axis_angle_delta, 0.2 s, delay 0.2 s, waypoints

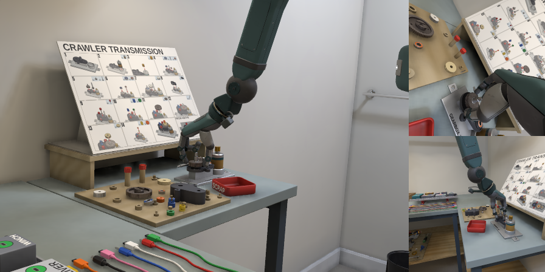R 631 -101 57, 5 -20 -98, 100 7 4, 25, tips 15 19 124, 15 75 125, 6 44 74. Base. Camera 125 1036 336, 39 -91 -17, -92 -40 5

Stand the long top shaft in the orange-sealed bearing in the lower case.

position: 0.0 0.0 0.0; rotation: -0.34 0.09 -0.94 0.6; gripper: 1.8; thumb: 0.0 0.3 0.0; index: 0.0 -0.9 0.0; middle: 0.0 0.0 0.1
base: 0.0 0.0 0.0
